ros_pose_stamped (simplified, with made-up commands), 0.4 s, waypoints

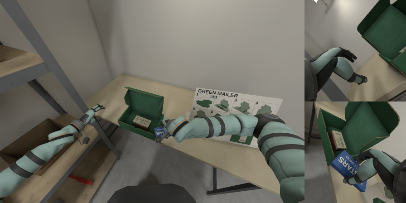R 402 -88 122, 0 0 -100, 99 14 0, 50, tips 13 5 105, 18 67 106, 3 68 105. L 514 273 141, 64 -30 -71, -64 30 -70, 60, tips 13 -3 104, 18 -76 105, 3 -76 106. Base. Head -3 39. Camera 132 -3 614, 71 -4 -71, -5 -100 1
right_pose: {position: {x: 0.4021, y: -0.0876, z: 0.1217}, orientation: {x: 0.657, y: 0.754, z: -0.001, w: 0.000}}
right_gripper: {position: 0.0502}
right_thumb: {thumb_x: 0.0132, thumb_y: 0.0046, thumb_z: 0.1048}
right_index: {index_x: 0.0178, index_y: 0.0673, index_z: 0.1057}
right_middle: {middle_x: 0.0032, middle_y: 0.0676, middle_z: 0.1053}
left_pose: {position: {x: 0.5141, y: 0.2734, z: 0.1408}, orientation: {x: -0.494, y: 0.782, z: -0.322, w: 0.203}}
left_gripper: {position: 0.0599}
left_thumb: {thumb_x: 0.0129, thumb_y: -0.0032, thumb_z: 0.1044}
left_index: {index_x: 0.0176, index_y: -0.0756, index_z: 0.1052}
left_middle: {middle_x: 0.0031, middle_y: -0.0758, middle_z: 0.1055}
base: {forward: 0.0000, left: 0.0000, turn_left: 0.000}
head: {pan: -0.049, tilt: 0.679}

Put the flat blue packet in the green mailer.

right_pose: {position: {x: 0.4260, y: -0.0412, z: 0.1216}, orientation: {x: 0.806, y: 0.592, z: -0.002, w: 0.001}}
right_gripper: {position: 0.0361}
right_thumb: {thumb_x: 0.0137, thumb_y: 0.0153, thumb_z: 0.1047}
right_index: {index_x: 0.0176, index_y: 0.0603, index_z: 0.1051}
right_middle: {middle_x: 0.0033, middle_y: 0.0639, middle_z: 0.1048}
left_pose: {position: {x: 0.5142, y: 0.2737, z: 0.1407}, orientation: {x: -0.494, y: 0.782, z: -0.322, w: 0.203}}
left_gripper: {position: 0.0601}
left_thumb: {thumb_x: 0.0131, thumb_y: -0.0030, thumb_z: 0.1044}
left_index: {index_x: 0.0175, index_y: -0.0758, index_z: 0.1053}
left_middle: {middle_x: 0.0032, middle_y: -0.0759, middle_z: 0.1055}
